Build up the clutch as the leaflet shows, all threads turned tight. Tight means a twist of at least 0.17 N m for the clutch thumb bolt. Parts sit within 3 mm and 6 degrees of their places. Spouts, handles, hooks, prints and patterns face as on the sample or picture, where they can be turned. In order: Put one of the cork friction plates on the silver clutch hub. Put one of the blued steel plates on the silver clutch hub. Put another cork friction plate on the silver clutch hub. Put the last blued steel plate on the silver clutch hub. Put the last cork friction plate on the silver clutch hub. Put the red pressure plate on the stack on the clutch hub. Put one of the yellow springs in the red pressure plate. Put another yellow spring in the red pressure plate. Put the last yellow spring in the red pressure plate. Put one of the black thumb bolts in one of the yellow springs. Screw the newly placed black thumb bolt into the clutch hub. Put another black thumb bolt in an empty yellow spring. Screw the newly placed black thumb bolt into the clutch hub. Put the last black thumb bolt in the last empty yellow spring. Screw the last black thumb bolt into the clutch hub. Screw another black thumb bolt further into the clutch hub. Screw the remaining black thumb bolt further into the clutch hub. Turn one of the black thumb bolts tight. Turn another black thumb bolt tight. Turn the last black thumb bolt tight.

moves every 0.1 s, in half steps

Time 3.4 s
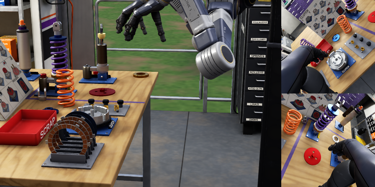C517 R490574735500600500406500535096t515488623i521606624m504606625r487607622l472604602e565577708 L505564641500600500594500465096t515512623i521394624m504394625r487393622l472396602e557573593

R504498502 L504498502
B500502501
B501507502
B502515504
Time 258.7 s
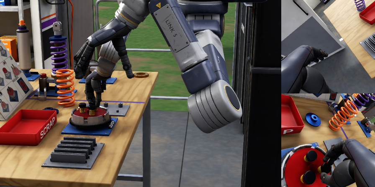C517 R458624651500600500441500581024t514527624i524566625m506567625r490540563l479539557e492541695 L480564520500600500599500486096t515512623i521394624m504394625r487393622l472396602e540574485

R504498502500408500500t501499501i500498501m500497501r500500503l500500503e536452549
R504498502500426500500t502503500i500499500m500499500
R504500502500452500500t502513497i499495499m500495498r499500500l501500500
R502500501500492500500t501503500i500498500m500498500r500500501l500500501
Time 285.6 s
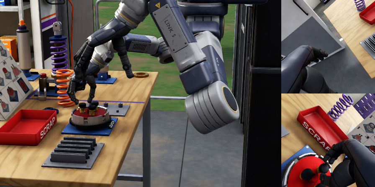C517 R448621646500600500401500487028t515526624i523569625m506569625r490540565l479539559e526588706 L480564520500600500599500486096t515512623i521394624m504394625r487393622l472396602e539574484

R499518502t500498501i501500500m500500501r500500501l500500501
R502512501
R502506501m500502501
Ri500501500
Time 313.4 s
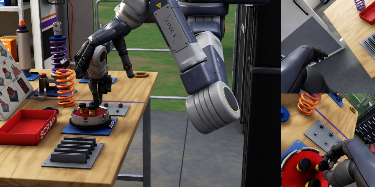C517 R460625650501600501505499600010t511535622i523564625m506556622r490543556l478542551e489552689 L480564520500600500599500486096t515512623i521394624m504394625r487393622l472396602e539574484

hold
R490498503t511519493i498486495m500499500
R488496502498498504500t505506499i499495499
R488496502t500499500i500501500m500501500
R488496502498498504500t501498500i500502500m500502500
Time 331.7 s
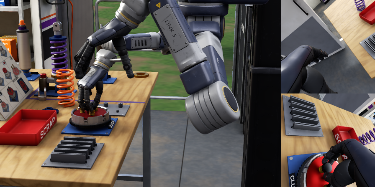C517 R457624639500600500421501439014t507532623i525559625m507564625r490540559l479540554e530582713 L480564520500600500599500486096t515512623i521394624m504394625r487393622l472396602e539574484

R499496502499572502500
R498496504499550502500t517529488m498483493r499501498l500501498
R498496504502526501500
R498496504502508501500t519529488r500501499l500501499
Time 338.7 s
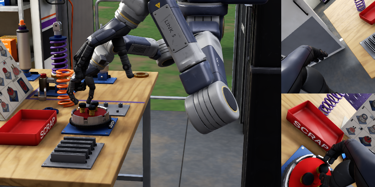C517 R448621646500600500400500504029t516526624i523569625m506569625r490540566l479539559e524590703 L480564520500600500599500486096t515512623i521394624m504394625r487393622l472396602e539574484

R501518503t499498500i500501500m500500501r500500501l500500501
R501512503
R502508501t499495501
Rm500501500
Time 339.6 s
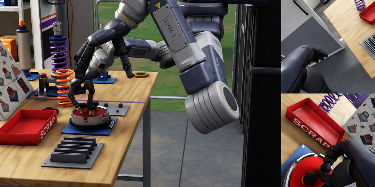C517 R448624646500600500400500505019t515529625i523563625m506563626r490540566l479539560e526592702 L480564520500600500599500486096t515512623i521394624m504394625r487393622l472396602e539574484

R504498502500502500500t500502499i500501500m500500499r500500499l500500499
R504500502t501513495i499498498m499495496r500500497l500500498
Rt503524490i498492496m499489493l501500497
Rt503527489i498488495m499486493r500500497
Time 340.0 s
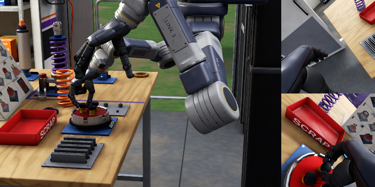C517 R448624646500600500400500506017t515531623i523563625m506564625r490540564l479539558e526592702 L480564520500600500599500486096t515512623i521394624m504394625r487393622l472396602e539575484

R502498501499506502500t503528489i498486495m500485493r500500497l501501497
R502496501499526502500t502520493i499490497m500488495r500500497
R500496500500546500500t501518494i499491497m500489496r500500497l500500498
R500496500500568500500t502518494i499492498r500500497l500500498e456510454
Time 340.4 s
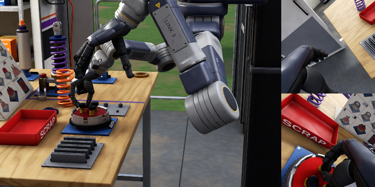C517 R448624646500600500405500530016t512531623i524562624m507564625r490540560l479540555e523594698 L480564520500600500599500486096t515512623i521394624m504394625r487393622l472396602e539574484

R501496503502584501500t505522492i498491497m499487495l500500498
R501498503502592501500t508525491i498490497m499485494r500501497l500501498
R502498501499588502500t511528489i498489496m499484493l500501498e446498432
R503496499499564502500t513528489
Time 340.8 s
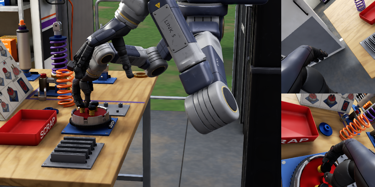C517 R448624646499600500442500581014t506533622i524561624m507563625r490541557l479540552e512595684 L480564520500600500599500486096t515512623i521394624m504394625r487393622l472396602e539574484

R503496499500538500500t516527489r499501499l500501499
R502496496500524500500i497488496l500501499e479488483
R498494488497520501500t519526489r499501499e447436519
R499496497500520500500e432400544
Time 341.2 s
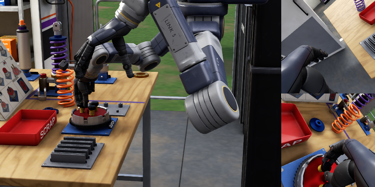C517 R448624646499600500459500591014t507534622i525562625m507565625r490542556l478542551e505590682 L480564521500600500599500486096t515512623i521394624m504394625r487393622l472396602e539574484

R500498504t518524490i496486495m499482492r500502499e457428530
Re485474511
R500498500498502499500t518526489i497485494m499485493
hold
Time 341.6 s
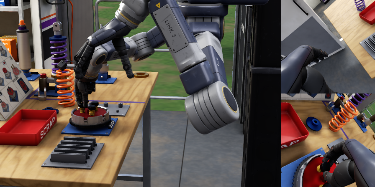C517 R448624646500600501462499593014t509533623i524563625m507562625r490543556l478542551e500581686 L480564520500600500599500486096t515512623i521394624m504394625r487393622l472396602e539575484

hold
R502500501500500500500t518527488 Le490506503
hold
hold
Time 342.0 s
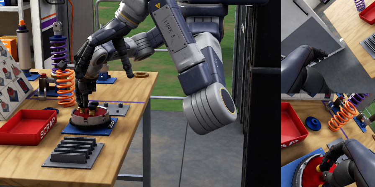C517 R448624646500600501462499593014t511533623i524563625m507561624r490543556l478542551e500581686 L480564520500600500599500486096t515512623i521394624m504394625r487393622l472396602e538575485

Rt518527488i496483494m499487494
R498498499t512519493i497488496m499491496
Rt504506499i499496499m500497499
R496498500497498501500t500499500i501501500m500501500
Rt500498500i501502500m500502500
R498500499498498499500t501497500i500504500m500503500
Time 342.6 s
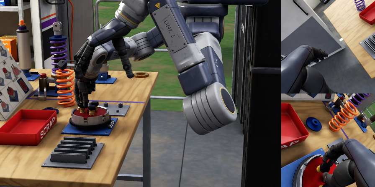C517 R448624646499600501462499592019t509530623i525565625m506563625r490543556l478542551e500581686 L480564520500600500599500486096t515512623i521394624m504394625r487393622l472396602e538575485

Rt502496500i500505500m500504500
R500500500498496499500t504491500i499507500m500509500r500500503l500500503
R502498501t505492501m500510500r500498506l500499503
R504494502500496500500m500507500r500496505l501498506
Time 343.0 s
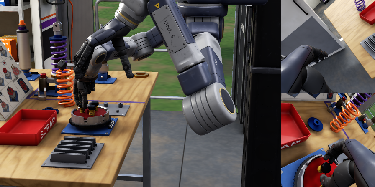C517 R447624646500600500460500592035t514522624i524572625m506573625r490542560l478541554e500581687 L480564520500600500599500486096t515512623i521394624m504394625r487393622l472396602e538575485

R504488502500494500500t502498501m500502500r500498505l501499503
R506482502500492500500m500499500r500501503l500500503
R510478506500488500500r500501503l500500502
R514478508500482500500r500500502
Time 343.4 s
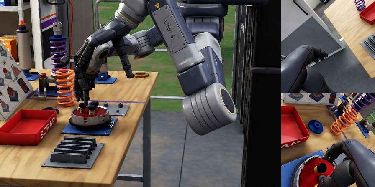C517 R449620647500600500453500588037t515521624i524572625m506573625r490541564l478540558e500580689 L480564520500600500599500486096t515512623i521394624m504394625r487393622l472396602e538575485

R520484510500474500500
R525492513500468500500r500499501l500500501
R530498512500464500500e530492547
R530500512500464500500r500500501
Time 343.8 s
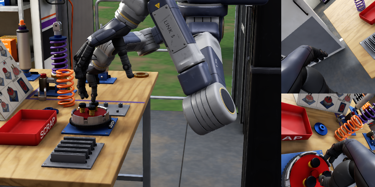C517 R454618649500600501432499574037t515521625i524572625m506573625r490540565l478540559e505578697 L480564520500600500599500486096t515512623i521394624m504394625r487393622l472396602e538575485

R527498513498468499500l501499501
R523498512498472499500
R517500507500480500500
R509500504500486500500t500503500i500497500m500497500
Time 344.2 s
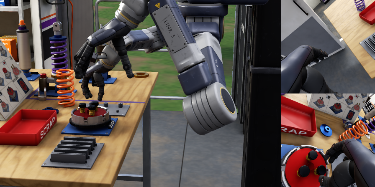C517 R458618651500600500420500560037t515521625i524572625m506573625r490540566l479539560e512577705 L480564520500600500599500486096t515512623i521394624m504394625r487393622l472396602e538575485

R506498502500476500500t501509498i499496499m500497499r500500499l500500499
R504500502500470500500t500503500i500497500m500497500r500499500l500500499e519482527
R502502501500480500500t501509498i499496499m500496499r500500499
R502506501t501516496i499492499m500492498r500500497l500500498
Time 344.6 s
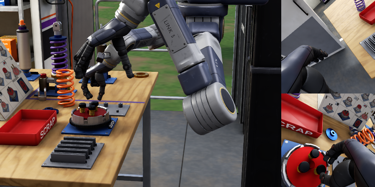C517 R458619651500600500411500546024t516529623i523568625m506568624r490540565l479539559e515575709 L480564520500600500599500486096t515512623i521394624m504394625r487393622l472396602e538575485

R502512501t500502500i500499500m500499500r500501500l500500501
R502518501t499492502i501503501m500503501r500500501
R504518502t499488503m500505502
R504516502r500500501
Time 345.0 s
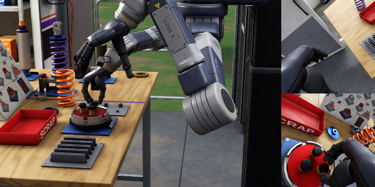C517 R459622651500600500411500546028t515526624i524569625m506569625r490540566l479539560e517576709 L480564520500600500599500486096t515512623i521394624m504394625r487393622l472396602e538575485

R502512501
R502508501
hold
R502500501
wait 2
Rt500507500i500495500m500495500
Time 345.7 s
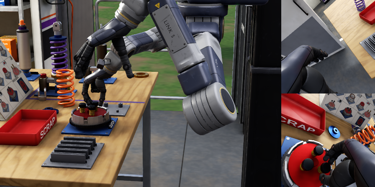C517 R458624651500600500411500546029t515525625i524569625m506569625r490540566l479539560e517577709 L480564520500600500599500486096t515512623i521394624m504394625r487393622l472396602e538575485

Ri500488500m500488500
Ri500489500
R502500501500502500500t500500499i500494500m500494500
Rt501513496i498496498m499496497r500500499l500500499
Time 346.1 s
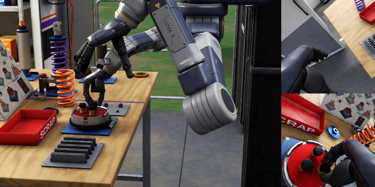C517 R458624651500600500412500547019t515528625i525561626m507562627r490540566l479539560e517577709 L480564520500600500599500486096t515512623i521394624m504394625r487393622l472396602e538575485

Rt503525491i498492496m499492495r500500497l501500497
Rt504534487i497487494m499487493
R502498501500506500500t504531487i498486494r500500497
R502498501500526500500t504530488i497485494m500486493r500500497l501500497
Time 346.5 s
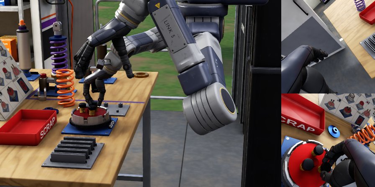C517 R459624651500600500413500549016t515531624i524562625m506562625r490540563l479539557e517578708 L480564520500600500599500486096t515512623i521394624m504394625r487393622l472396602e538575485

R502498501499548502500e471520460
R500498500499568502500m499485493r500500497
R502498501500582500500i497486495r500500497l500500498e452520433
R504498502501584498500t511530488m498483492l500500498e426458454
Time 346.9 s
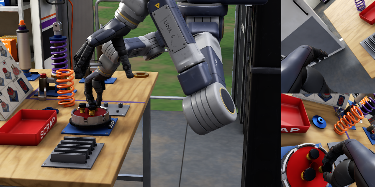C517 R458624650499600500445500583015t508532623i524560625m507564626r490540560l479539554e509583697 L479564520500600500599500486096t515512623i521394624m504394625r487393622l472396602e538575485

R505498504501580498500e414404473
R505496504500574500500t516528488m499481491r500501498l500501498e429406473
R505496504500564500500e453434472
R506496502500544500500t519529488e473460480
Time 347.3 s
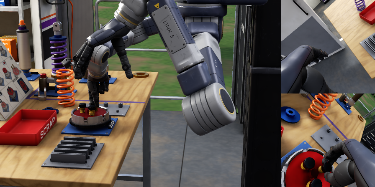C517 R458624650500600500496500600013t505533623i524560625m506563625r491541557l479540552e494566691 L479564520500600500599500486096t515512623i521394624m504394625r487393622l472396602e538575485

R504496502500520500500t520529488i497486495m499483492r499501499l500501499
hold
hold
Rt515528488i496485494m500486493r500501500l500501500
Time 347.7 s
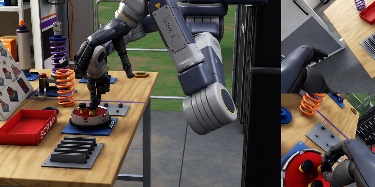C517 R459624650500600501504499600013t509533623i526561625m505562625r490541556l478541551e493564690 L480564520500600500599500486096t515512623i521394624m504394625r487393622l472396602e538575485

Rt509514496i497493497m500493497e497492501
Rt499500500i499500500m501500500r500499500l500499500
Rt499498500i500502500m500502500r500499500l500499500e496486500
R501498503500500500500t500497500i500503500m500503500e494480500
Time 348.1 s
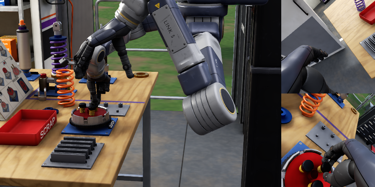C517 R458624650500600500504500600017t508531624i526562626m505563625r490541557l478541551e492562690 L480564520500600500599500486096t515512623i521394624m504394625r487393622l472396602e538575485

R502498501500498500500t501497500i500503500m500504500e494480500
Rt503491500i500509500m500509500r500500502l501500502e496484500
R502498501498498499500t505491500i499508500m501508500r500501505l501499503e496482500
R501496503498496499500t505494501m501505500r500499506e496480500
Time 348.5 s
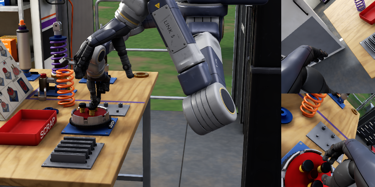C517 R458624650500600500503500600032t510523624i526570625m505571625r490541559l478540553e491557690 L480564520500600500599500486096t515512623i521394624m504394625r487393622l472396602e538575485

R503490503500496500500t504498501i498502500r500499503l500499505e497478503
R504482502500496500500t503496501i499504500m501503500r500500502e495470502
R505472504500492500500t502488500i499512500m500511500r500500502e496462505
R506466507500488500500t501480500i500520500m500519500l501500502e498448510
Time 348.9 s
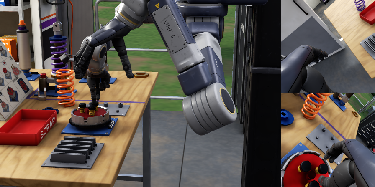C517 R459620651500600500498500600043t515518625i524576625m506576625r490540563l478539558e490551691 L480564520500600500599500486096t515512623i521394624m504394625r487393622l472396602e538575485

R510466513500484500500t500475500i500525500m500524500r500500502e503444514
R513468516500482500500t500477499i500522499m500524500r500500502l501500502e506444518
R515470517500480500500t500485498r500500502l500500501e512450522
R514472519500478500500i500506498
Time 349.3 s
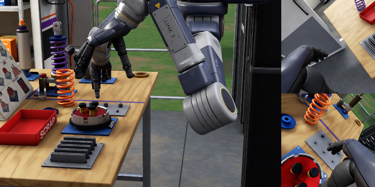C517 R461613654500600500485500599096t515490624i524604625m506604626r490540565l479539559e492539694 L480564520500600500599500486096t515512623i521394624m504394625r487393622l472396602e538575485

R512472518500476500500
R512470518500476500500
R514470519500478500500
R515472517498478499500
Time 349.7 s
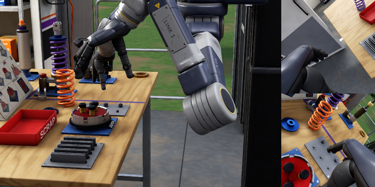C517 R463607657500600500467500595096t515488623i524602626m506606625r490540566l479539560e496533701 L480564520500600500599500486096t515512623i521394624m504394625r487393622l472396602e538575485

R515472517500478500500i500504499
R514472519500478500500
R514472519500476500500e534468527
R514472519500476500500e537466526
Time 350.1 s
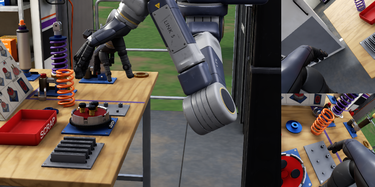C517 R466601661500600500451500587096t515488623i524606624m506606625r490540566l479539560e503527707 L480564520500600500599500486096t515512623i521394624m504394625r487393622l472396602e538575485

R515472517500478500500e538476529
R515472517500478500500e539492531
R513476516500480500500e538504533
R512480513500484500500e534508529
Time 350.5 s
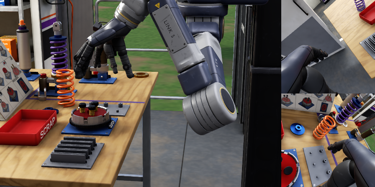C517 R468595665500600500437500578096t515488623i524606624m506606625r490540566l479539560e512524714 L480564520500600500599500486096t515512623i521394624m504394625r487393622l472396602e538575485

R509486510500488500500e526508521
R504490506500492500500e514514512
hold
hold
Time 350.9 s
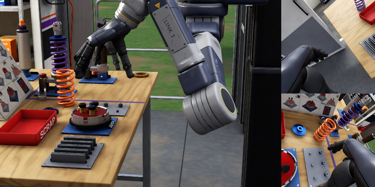C517 R469593666500600500432500573096t515488623i524606624m506606625r490540566l479539560e516526717 L480564520500600500599500486096t515512623i521394624m504394625r487393622l472396602e538575485

hold
hold
hold
hold
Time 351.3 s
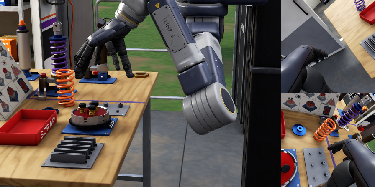C517 R469593666500600500432500574096t515488623i524606624m506606625r490540566l479539560e516526717 L480564520500600500599500486096t515512623i521394624m504394625r487393622l472396602e538575485

hold
hold
hold
hold
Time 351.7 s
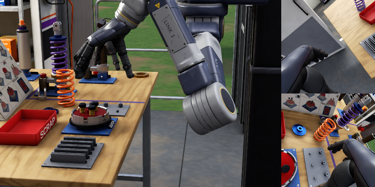C517 R469593666500600500432500574096t515488623i524606624m506606625r490540566l479539560e516526717 L480564520500600500599500486096t515512623i521394624m504394625r487393622l472396602e538575485

done
